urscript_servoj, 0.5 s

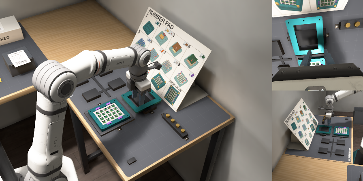R joints -26 12 101 0 67 15, 486 211 71, -1 0 -100, 19 -98 0, 39. Torso joints 252. Camera 134 -634 985, 27 67 -69, 93 -38 0
servoj([-0.4565, 0.2140, 1.7608, 0.0063, 1.1737, 0.2585])
rq_move(164)
set_torso([0.252])

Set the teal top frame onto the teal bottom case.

servoj([-0.4099, 0.3187, 1.6916, 0.0038, 1.1368, 0.2214])
rq_move(162)
